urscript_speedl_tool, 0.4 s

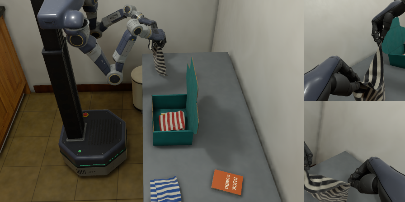R 33 964 1487, 11 94 32, 92 -22 31, 0, tips 12 47 124, 23 49 125, 3 52 127, -12 49 120, -27 49 110. L 0 1029 1650, 28 79 -55, -82 50 29, 0, tips 14 -38 125, 21 -51 126, 4 -49 126, -13 -47 122, -28 -49 109. Base. Camera 2044, 0 69 72, 100 0 0

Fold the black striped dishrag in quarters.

speedl(in_tool([-0.014, -0.035, 0.014, 0.00, 0.08, 0.21]), a=5) # right
rq_move(255) # right
set_thumb([0.000, 0.000, 0.000]) # right
set_index([0.000, 0.000, 0.000]) # right
set_middle([0.000, 0.000, 0.000]) # right
set_ring([0.000, 0.000, 0.000]) # right
set_little([0.000, 0.000, 0.000]) # right
speedl(in_tool([-0.010, -0.019, -0.052, -0.23, 0.07, -0.41]), a=5) # left
rq_move(255) # left
set_thumb([0.000, 0.000, 0.000]) # left
set_index([0.000, 0.000, 0.000]) # left
set_middle([0.000, 0.000, 0.000]) # left
set_ring([0.000, 0.000, 0.000]) # left
set_little([0.000, 0.000, 0.000]) # left
set_base([0.000, 0.000, 0.000])
